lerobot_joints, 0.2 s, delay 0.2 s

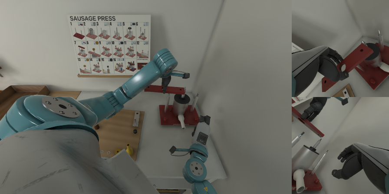R joints 24 -3 -63 81 -76 -44 98, 498 130 157, 77 34 -54, 55 6 83, 40, tips 15 19 124, 21 74 125, 4 74 125. L joints 38 35 -16 111 16 -112 53, 496 356 243, -1 -1 -100, -77 -63 2, 38, tips 16 -22 124, 24 -74 125, 6 -74 125. Torso joints 424. Base. Head 47 42. Camera 91 62 627, 50 54 -67, 74 -68 0
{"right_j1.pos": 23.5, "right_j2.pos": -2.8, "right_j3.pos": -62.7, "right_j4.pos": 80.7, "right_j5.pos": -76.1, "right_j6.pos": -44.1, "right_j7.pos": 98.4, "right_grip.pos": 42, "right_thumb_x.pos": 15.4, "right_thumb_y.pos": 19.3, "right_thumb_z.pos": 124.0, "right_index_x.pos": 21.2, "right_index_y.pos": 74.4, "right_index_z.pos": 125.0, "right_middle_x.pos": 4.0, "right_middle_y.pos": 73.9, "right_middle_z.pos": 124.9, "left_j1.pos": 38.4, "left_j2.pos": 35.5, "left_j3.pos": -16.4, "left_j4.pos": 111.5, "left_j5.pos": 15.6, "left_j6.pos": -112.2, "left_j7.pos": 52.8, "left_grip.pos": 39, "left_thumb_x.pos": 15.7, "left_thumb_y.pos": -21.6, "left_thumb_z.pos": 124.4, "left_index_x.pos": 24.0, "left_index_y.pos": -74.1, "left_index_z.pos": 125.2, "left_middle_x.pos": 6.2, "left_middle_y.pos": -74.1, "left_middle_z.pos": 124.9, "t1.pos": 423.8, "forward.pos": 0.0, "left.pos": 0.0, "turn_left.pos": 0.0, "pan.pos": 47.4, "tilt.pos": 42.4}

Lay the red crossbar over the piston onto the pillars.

{"right_j1.pos": 23.5, "right_j2.pos": -2.7, "right_j3.pos": -62.7, "right_j4.pos": 80.8, "right_j5.pos": -76.0, "right_j6.pos": -44.1, "right_j7.pos": 98.4, "right_grip.pos": 42, "right_thumb_x.pos": 15.5, "right_thumb_y.pos": 19.0, "right_thumb_z.pos": 124.0, "right_index_x.pos": 21.1, "right_index_y.pos": 74.5, "right_index_z.pos": 125.0, "right_middle_x.pos": 4.0, "right_middle_y.pos": 74.1, "right_middle_z.pos": 125.0, "left_j1.pos": 55.3, "left_j2.pos": 22.2, "left_j3.pos": -26.5, "left_j4.pos": 88.6, "left_j5.pos": 6.3, "left_j6.pos": -110.6, "left_j7.pos": 56.6, "left_grip.pos": 24, "left_thumb_x.pos": 19.5, "left_thumb_y.pos": -59.3, "left_thumb_z.pos": 109.7, "left_index_x.pos": 22.0, "left_index_y.pos": -54.3, "left_index_z.pos": 120.2, "left_middle_x.pos": 5.5, "left_middle_y.pos": -54.4, "left_middle_z.pos": 118.0, "t1.pos": 423.9, "forward.pos": 0.1, "left.pos": 0.0, "turn_left.pos": 0.0, "pan.pos": 47.3, "tilt.pos": 42.4}
